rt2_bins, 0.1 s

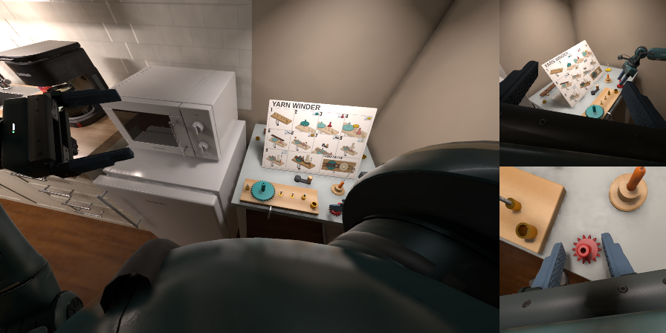R 211 -466 871, 51 -4 -86, -9 -100 0, 48. L 413 51 1260, -2 -100 -7, -92 4 -38, 110. Base. Head -28 49. Camera 99 -36 1421, 59 -31 -75, -46 -89 0

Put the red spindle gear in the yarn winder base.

0 128 128 124 128 128 128 143 128 128 128 128 128 128 0 128 128 128 128 128
